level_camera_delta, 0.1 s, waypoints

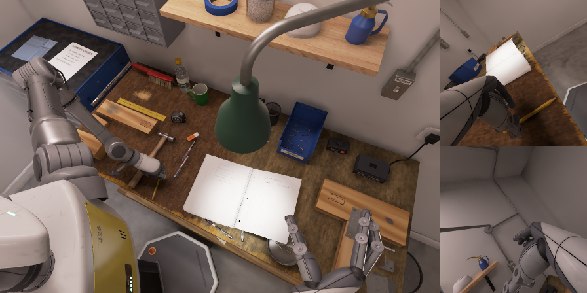R 163 439 89, 12 14 98, 94 -33 -7, 104, tips 9 -10 133, 25 112 135, 7 113 135, -11 113 131. L -329 1012 400, 2 100 -1, -98 2 20, 6, tips 17 -35 122, 19 -67 124, 7 -47 80, -11 -43 71. Camera 1055, -4 88 48, 100 5 0

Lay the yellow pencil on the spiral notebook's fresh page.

R500500500500500500500 L497529493500500500501t500500500i500500500m500499500r500500500
